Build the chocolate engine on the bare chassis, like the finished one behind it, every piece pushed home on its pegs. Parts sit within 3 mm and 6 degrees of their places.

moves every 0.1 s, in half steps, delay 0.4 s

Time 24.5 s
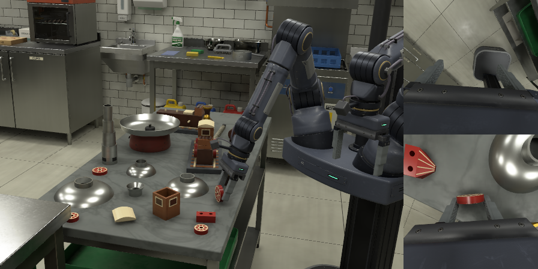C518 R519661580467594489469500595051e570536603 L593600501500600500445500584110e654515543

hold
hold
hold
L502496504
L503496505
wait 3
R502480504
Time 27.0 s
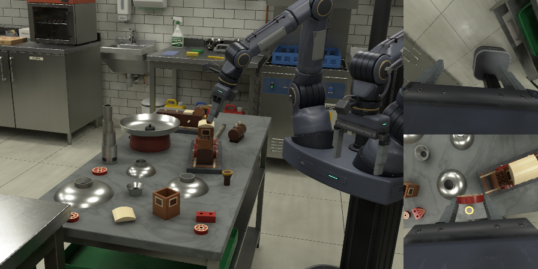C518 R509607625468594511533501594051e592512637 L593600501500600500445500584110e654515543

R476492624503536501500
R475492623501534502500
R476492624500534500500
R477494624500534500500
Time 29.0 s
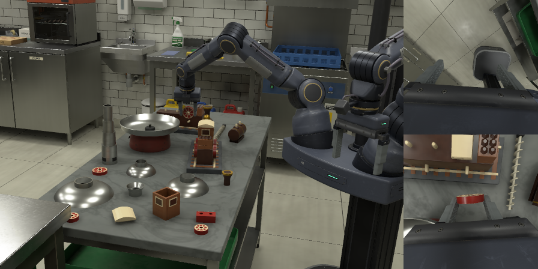C518 R486641739505594534599499489051e528545664 L593600501500600500445500584110e654515543

R503504501500500500500
hold
R502498499
hold
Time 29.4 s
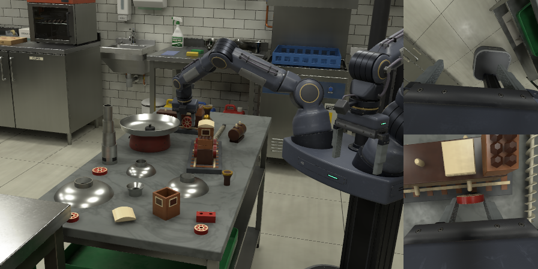C518 R485654748508594533597500476051e520561673 L593599501500600500445500584110e654515543

R504498503
R504496507
R505496513
R505496515
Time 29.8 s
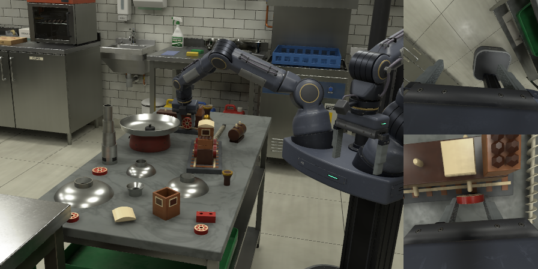C518 R485654748508594533597500477051e520561673 L593600501500600500445500584110e654515543

hold
hold
hold
hold
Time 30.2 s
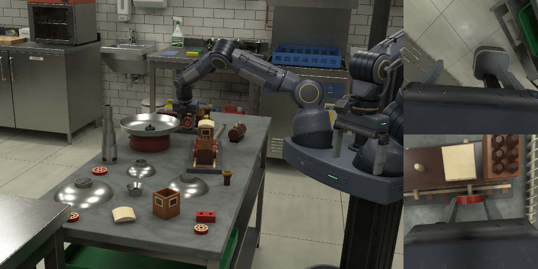C518 R486654750508594533597500476051e520562674 L593600501500600500445500584110e654515543

hold
hold
R503498496
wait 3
R504498507
R505498515
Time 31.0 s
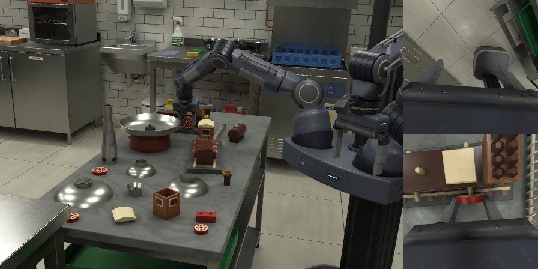C518 R486654751508594533597500477051e520562675 L593600501500600500445500584110e654515543

R506498517
R508498516500500500515
R505498511
hold
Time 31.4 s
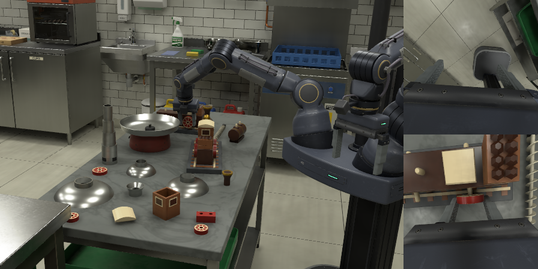C518 R486654752508594533597500477051e520562675 L593600501500600500445500584110e654515543

hold
hold
hold
hold
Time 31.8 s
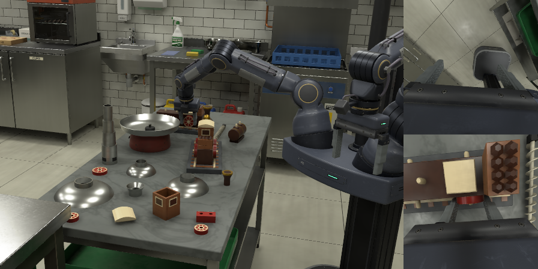C518 R487654754508594533597500477051e521562678 L593600501500600500445500584110e654515543

hold
hold
R499488485
R496472466500500500496
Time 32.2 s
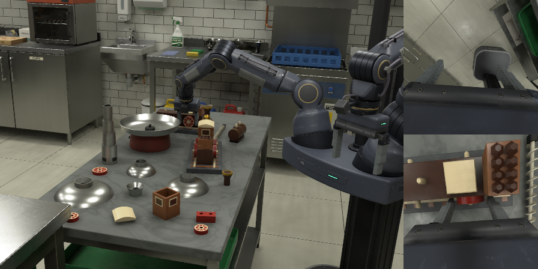C518 R487654754508594533597500477066e521562678 L593600501500600500445500584110e654515543

R498450443495502503500
R506434428490504503500
R509422417488504504500e532430452
R509416412486504503500e539430453
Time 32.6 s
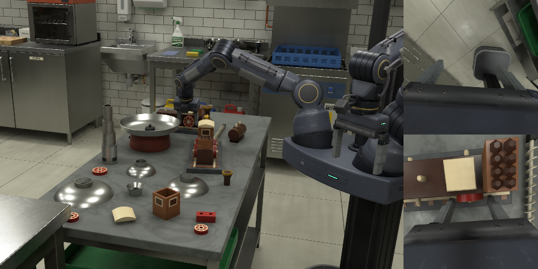C518 R486653752508594533597500477066e521562677 L593599501500600500445500584110e654515543

R508414411484504504500
R508416411484506504500
R510416410486506503500
R509412408484504504500
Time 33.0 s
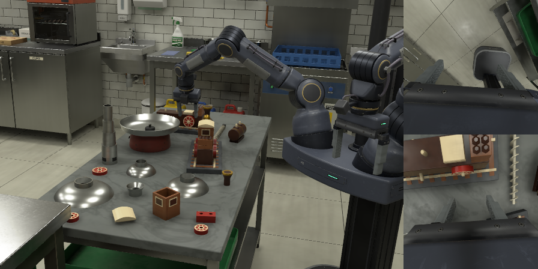C518 R487638736506596526597500475062e526549668 L593600501500600500445500584110e654515543

R510414405484504504500
R510424405484506504500
R510434396484506504500
R510446387484504504500e560462476
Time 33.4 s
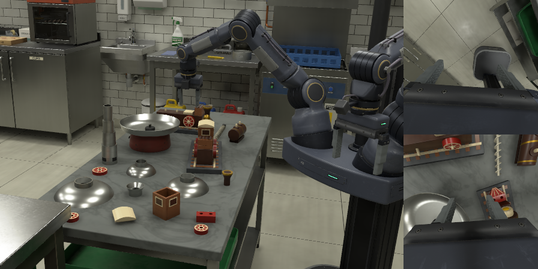C518 R488620716504599515596500471062e537534660 L593600501500600500445500584110e654515543

R512462382485504505500e555470476
R512476377483504506500e552474478
R511490380484506504500e542482481
R512500377484506504500e537486479
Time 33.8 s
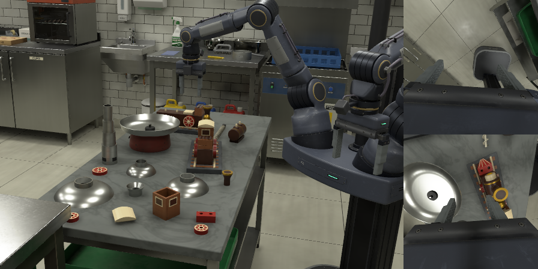C518 R490605695501600503595500468062e552522655 L593600501500600500445500584110e654515543

R512506377485504505500e533490477
R511506376485504505500
R511506376485504505500
R511506376486504507500
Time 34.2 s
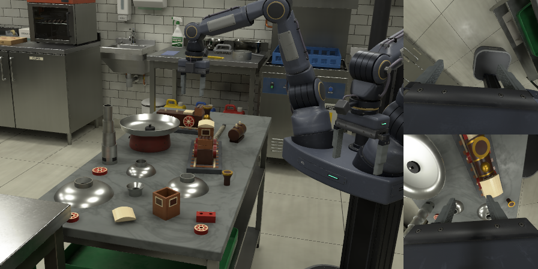C518 R492601668497600492593500464062e563516651 L593600501500600500445500584110e654515543

R512506377486504507500
R510506378483504506500
R511506380483504506500
R510506378486504507500
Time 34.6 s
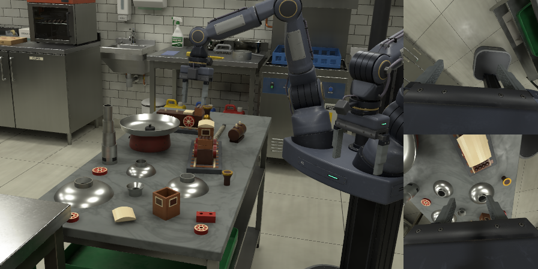C518 R494602641492598481592500461062e570515645 L593600501500600500445500584110e654515543

R511508376486504507500
R510514378484504508500
R509526385484504508500e502518452
R509538385484504508500
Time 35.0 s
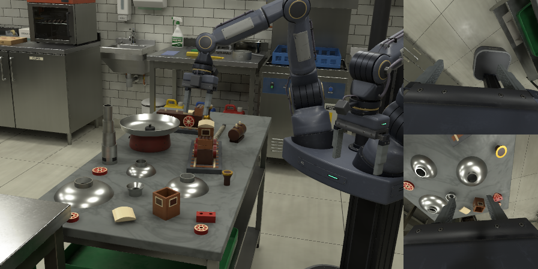C518 R496604614487595471591500458062e574515639 L593600501500600500445500584110e654515543

R510550392484504508500
R508562397484504508500
R507572407486506507500
R505578412486506507500
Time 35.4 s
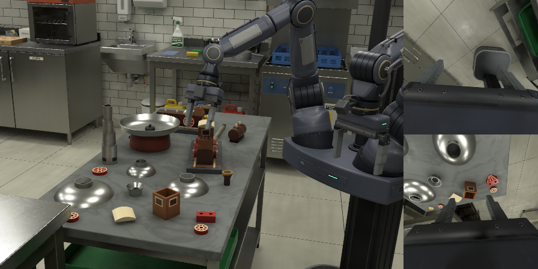C518 R498609588481590462590500455062e576517629 L593600501500600500445500584110e654515543

R505582412484504508500
R505578417484504508500
R504564433488504508500e447542480
R502552447490502507500e450538490
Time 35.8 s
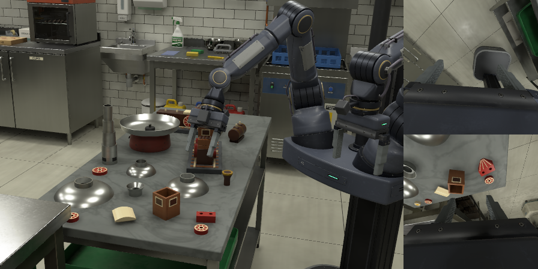C518 R500623565475585454588500452062e572524618 L593600501500600500445500584110e654515543

R502544452491502505500e452538493
R504550451491502505500e483550462
R504554442489502505500e526562419
R502554438490502507500
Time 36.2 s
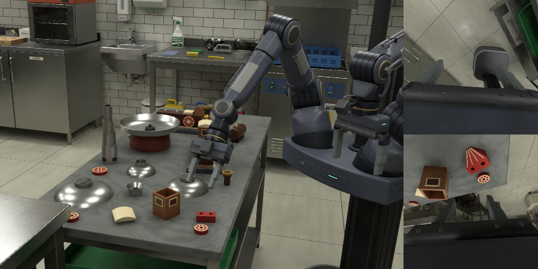C518 R501639548469579447586500449062e562533612 L593600501500600500445500584110e654515543

R502542450492502506500
R502530465494502505500
R501512484495502503500
hold
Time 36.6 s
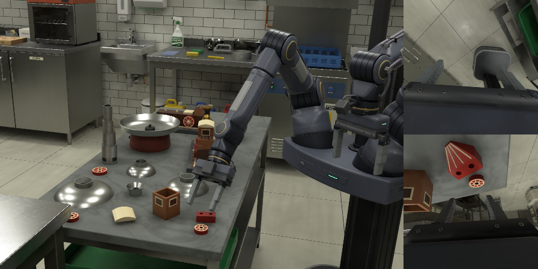C518 R502651536465574442585499448062e559544603 L593600501500600500445500584110e654515543

hold
R501498502
hold
hold
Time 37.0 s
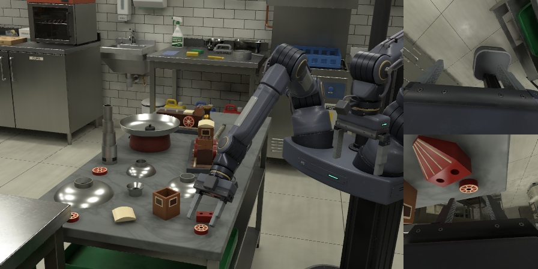C518 R502656530462571440585500447062e565554592 L594600501500600500445500584110e654515543

R500498504
R501498506
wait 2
R499500503
R499510503
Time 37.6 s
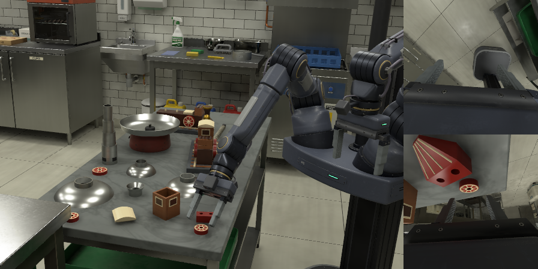C518 R502656530463571440585500447062e565554592 L593600501500600500445500584110e654515543

R500522504
R502528504
R502526504500500500460
R502516504500500500460
R500506504500500500460
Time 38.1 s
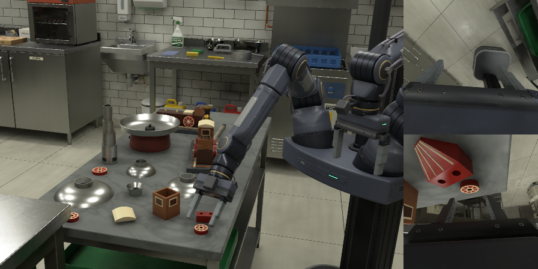C518 R502657530463571440585500447062e565555591 L593600501500600500445500584110e654515543

R501500502
R501500502500500500460
R501500502500500500462
hold
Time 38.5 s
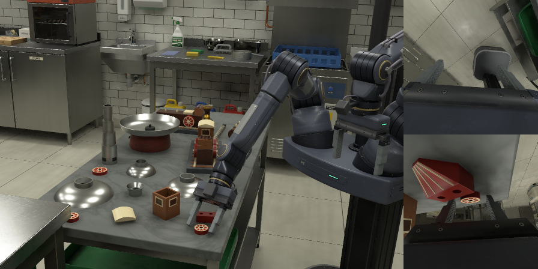C518 R502663530463571440585500447062e566559589 L593600501500600500445500584110e654515543

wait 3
R502480504
R503466505504498498500
R505470509506498495500
R504484512508496494500
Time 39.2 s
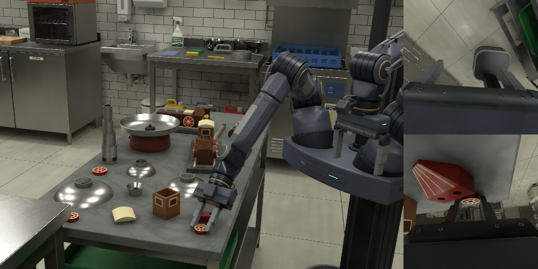C518 R502663530463571440585500447037e566559589 L594600501500600500445500584110e654515543

R505492511509496495500e436478555
R513504513510496493500e405490577
R510494511510494493500e382504603
R495468507505494497500e392512606
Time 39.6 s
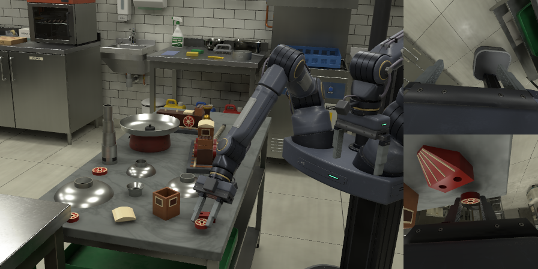C518 R503658531464573442585500448037e562554593 L594600501500600500445500584110e654515543

R492462506504496500500e424514584
R502476508505496497500e449518555 L501498502
R509478513514492493500
R513466529529486486500
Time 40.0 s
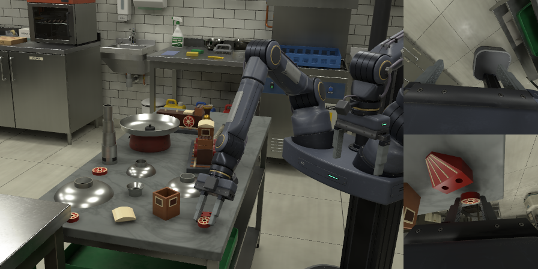C518 R504658533470579447587500451037e544551609 L593600501500600500445500584110e654515543

R517458543541480479500
R523464554549476477500
R529480562556474478500
R529496571560472481500
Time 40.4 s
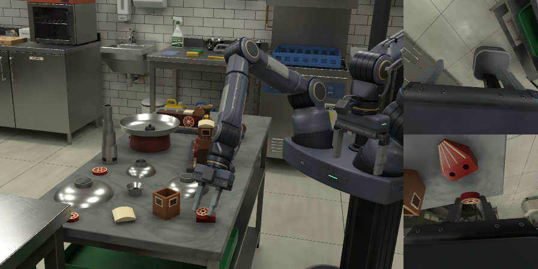C518 R503652535473583451589501454037e531554624 L593600501500600500445500584110e654515543

R527510576560472485500
R525524581562472489500
R526534586565472492500
R522540588564474494500
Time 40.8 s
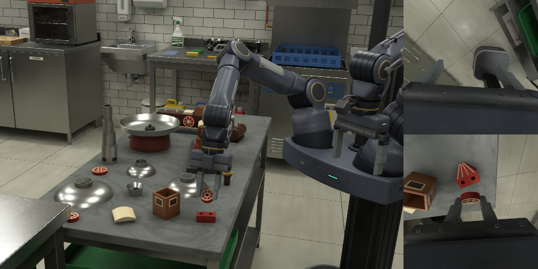C518 R507645546493598481595501470037e527558629 L593600501500600500445500584110e654515543

R519540587563474500500
R517538581560474503500
R515534573555476503500
R511536553540482504500
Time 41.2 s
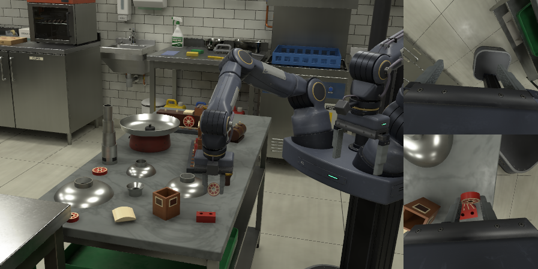C518 R512649563503597525600500491037e529563619 L593600501500600500445500584110e654515543

R507536528521490503500
R502522513508496503500
R500508504501498502531
hold
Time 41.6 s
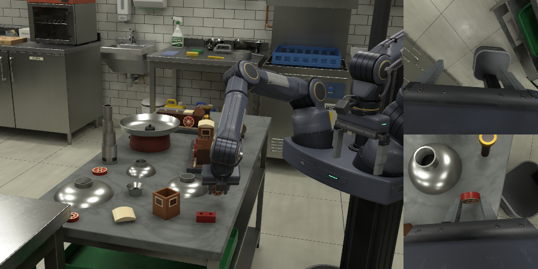C518 R516657580495577563600500509037e533572609 L593600501500600500445500584110e654515543

hold
hold
hold
hold
